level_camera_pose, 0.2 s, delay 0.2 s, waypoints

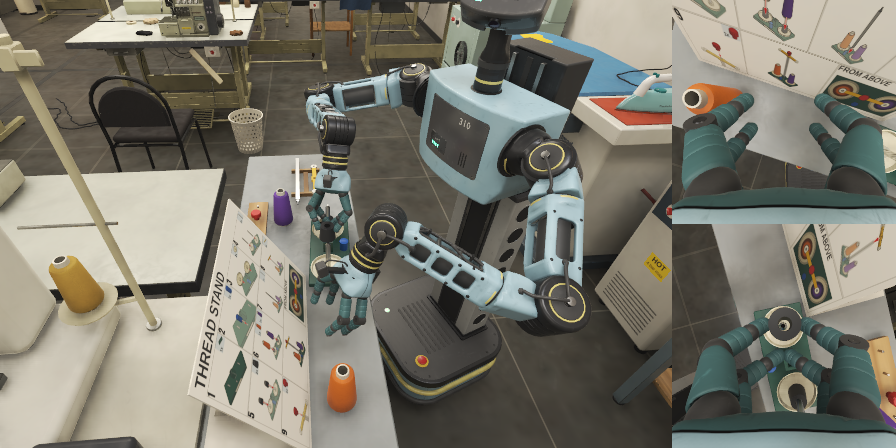R -12 601 692, -9 88 -47, -98 -1 17, 27, tips 19 -21 131, 19 23 131, -19 7 126, -19 -6 126. L -6 624 450, -43 88 -18, -39 0 92, 62, tips 19 39 131, 19 -39 131, -19 -39 131, -19 38 131. Base. Camera 754, 0 66 76, 100 -1 0
R497650423491588453402499517027t500500500i500500500m500500500r500500500 L498656362457588482461500592062t500500500i500500500m500500500r500500500 B500500500

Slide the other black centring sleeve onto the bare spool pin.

R498653423491588454402500518013t500513495i500479492m500497499r500503499
